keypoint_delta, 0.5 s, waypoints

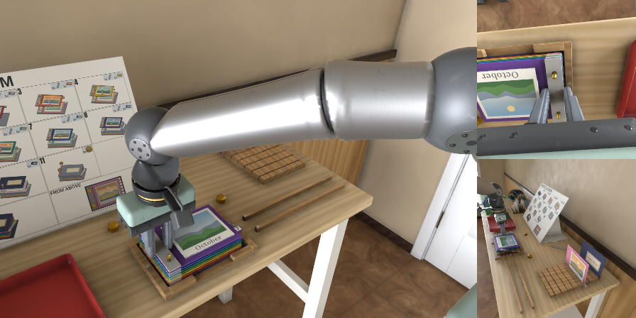R -108 482 481, -4 99 10, -79 2 -61, 21. Camera 536, 3 53 84, 100 -6 0

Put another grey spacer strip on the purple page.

R501502505494503486501500492
